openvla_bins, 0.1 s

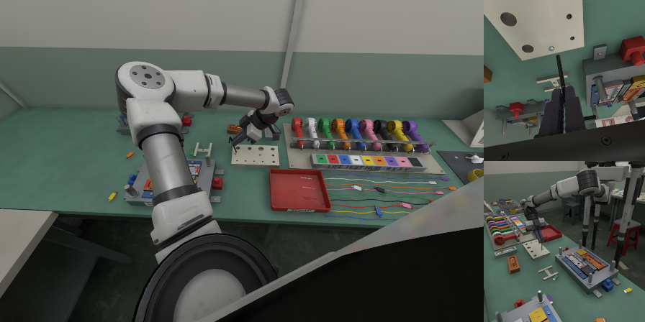R -25 -76 672, -64 45 63, -4 79 -61, 5. Base. Head -22 52. Camera 591, 0 -62 -79

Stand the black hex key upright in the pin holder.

131 133 129 128 125 141 0 128 128 128 128 128
